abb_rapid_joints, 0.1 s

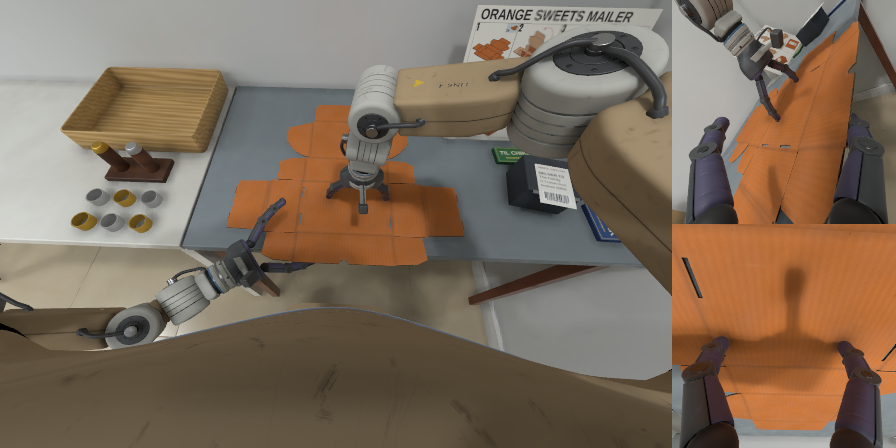R joints 89 -7 -109 73 -69 -9 81, 427 -35 817, 21 0 -98, 0 100 0, 126, tips 0 -73 145, 0 72 146. L joints 15 53 -90 117 37 6 71, 295 103 859, 64 -76 -11, -59 -39 -70, 126, tips 0 76 145, 0 -74 147. Torso joints 488. Base. Head 3 63. Camera 83 5 1337, 45 2 -89, 4 -100 0
T_ROB_R: MoveAbsJ [89.0,-6.7,-109.3,73.1,-68.9,-8.6,80.7], vmax, fine, tool0;
T_ROB_R: g_MoveTo 126.1;
T_ROB_R: Set_thumb [0.0,-72.8,145.5];
T_ROB_R: Set_index [0.0,72.0,146.4];
T_ROB_L: MoveAbsJ [14.9,53.3,-90.2,117.1,36.9,6.1,71.4], vmax, fine, tool0;
T_ROB_L: g_MoveTo 126.1;
T_ROB_L: Set_thumb [0.0,76.3,144.8];
T_ROB_L: Set_index [0.0,-74.0,146.6];
Set_torso [488.5];
Set_base [0.0,0.0,0.0];
Set_head [2.5,63.2];

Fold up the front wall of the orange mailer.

T_ROB_R: MoveAbsJ [88.5,-6.7,-109.7,72.6,-68.3,-8.6,80.2], vmax, fine, tool0;
T_ROB_R: Set_thumb [0.0,-71.6,146.0];
T_ROB_R: Set_index [0.0,71.8,146.2];
T_ROB_L: MoveAbsJ [27.7,58.2,-90.1,122.8,24.3,0.6,79.6], vmax, fine, tool0;
T_ROB_L: g_MoveTo 120.9;
T_ROB_L: Set_thumb [0.0,74.6,145.6];
T_ROB_L: Set_index [0.0,-74.1,146.5];
